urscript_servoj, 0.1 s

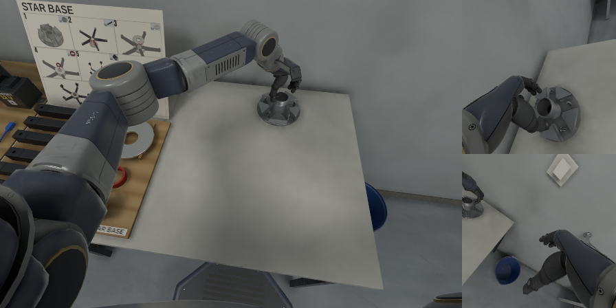R joints 75 86 -45 91 78 -98 8, 463 -428 314, 0 0 -100, 100 0 0, 96, tips 15 -12 123, 21 106 124, 4 106 125, -13 107 122, -28 104 102. L joints 3 79 -82 46 77 -51 -2, 654 -65 71, 0 0 -100, -72 70 0, 63, tips 15 -9 124, 23 -86 125, 6 -89 125, -10 -40 65, -21 -39 59. Torso joints 505. Base. Head 9 58. Camera 102 9 571, 52 8 -85, 16 -99 0
servoj([1.3173, 1.5052, -0.7936, 1.5796, 1.3623, -1.7079, 0.1406]) # right
rq_move(0) # right
set_thumb([0.015, -0.012, 0.123]) # right
set_index([0.021, 0.106, 0.124]) # right
set_middle([0.004, 0.106, 0.125]) # right
set_ring([-0.013, 0.107, 0.122]) # right
set_little([-0.028, 0.104, 0.102]) # right
servoj([0.0478, 1.3757, -1.4246, 0.8014, 1.3503, -0.8894, -0.0388]) # left
rq_move(87) # left
set_thumb([0.015, -0.009, 0.124]) # left
set_index([0.023, -0.086, 0.125]) # left
set_middle([0.006, -0.089, 0.125]) # left
set_ring([-0.010, -0.040, 0.065]) # left
set_little([-0.021, -0.039, 0.059]) # left
set_torso([0.505])
set_base([0.000, 0.000, 0.0000])
set_head([0.1579, 1.0123])

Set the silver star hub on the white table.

servoj([0.0400, 1.3457, -1.4256, 0.7829, 1.3380, -0.8648, -0.0515]) # left
rq_move(70) # left
set_thumb([0.015, -0.004, 0.124]) # left
set_index([0.024, -0.089, 0.125]) # left
set_ring([-0.010, -0.041, 0.066]) # left
set_little([-0.021, -0.039, 0.060]) # left
set_base([0.000, 0.000, 0.0002])
